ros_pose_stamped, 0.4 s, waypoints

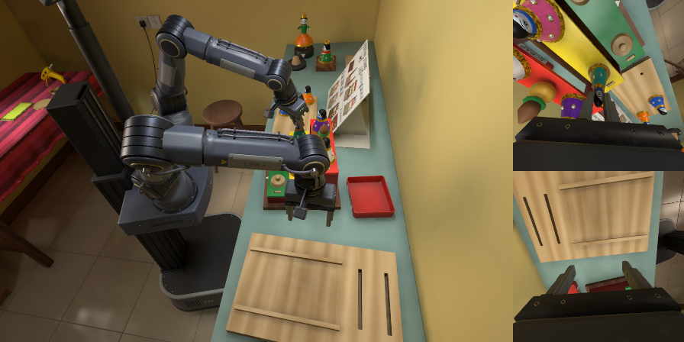R 469 -409 1022, 0 1 -100, -93 36 0, 86. L 525 -17 1021, 28 16 -95, -52 86 -1, 17. Base. Camera 361 -833 1670, -1 69 -72, 99 -11 -12
right_pose: {position: {x: 0.4693, y: -0.4091, z: 1.0217}, orientation: {x: -0.565, y: 0.825, z: 0.003, w: 0.003}}
right_gripper: {position: 0.0862}
left_pose: {position: {x: 0.5245, y: -0.0167, z: 1.0207}, orientation: {x: -0.265, y: 0.951, z: 0.038, w: 0.158}}
left_gripper: {position: 0.0168}
base: {forward: 0.0000, left: 0.0000, turn_left: 0.000}

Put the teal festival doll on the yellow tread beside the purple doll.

right_pose: {position: {x: 0.4692, y: -0.4094, z: 1.0216}, orientation: {x: -0.564, y: 0.825, z: 0.002, w: 0.003}}
left_pose: {position: {x: 0.5245, y: -0.0170, z: 1.0192}, orientation: {x: -0.265, y: 0.951, z: 0.038, w: 0.157}}
left_gripper: {position: 0.0318}
base: {forward: 0.0000, left: 0.0000, turn_left: 0.001}
